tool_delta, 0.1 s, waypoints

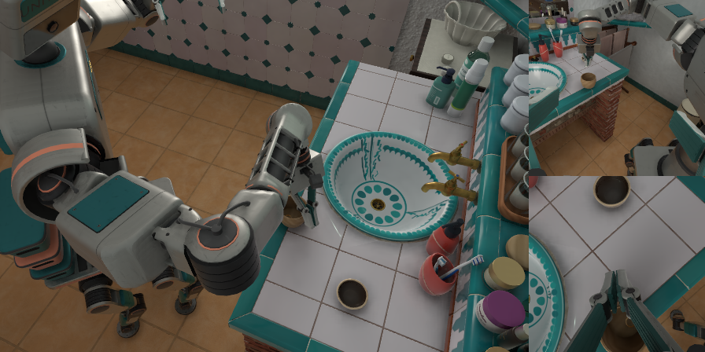R 115 816 466, 24 91 -34, -80 -1 -60, 1. L -183 552 924, 27 38 -89, -96 7 -26, 144. Camera 917, 0 80 59, 100 0 0

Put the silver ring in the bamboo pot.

R444493475501482498499 L500500500
